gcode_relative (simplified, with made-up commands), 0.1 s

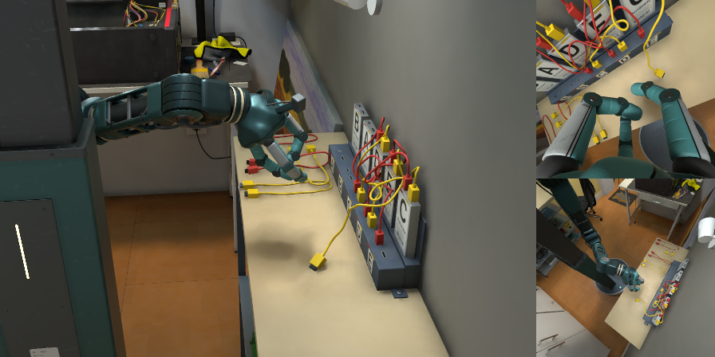R -51 -447 154, -3 -59 -81, -45 73 -52, 22, tips 0 15 120, 16 9 152, -22 13 152. Base. Camera -1049 -283 688, 87 -10 -48, -11 -99 0

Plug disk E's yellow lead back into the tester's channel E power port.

G91 G1 X3.3 Y2.7 Z-2.0 A2.2 B1.5 C1.4 S22.3
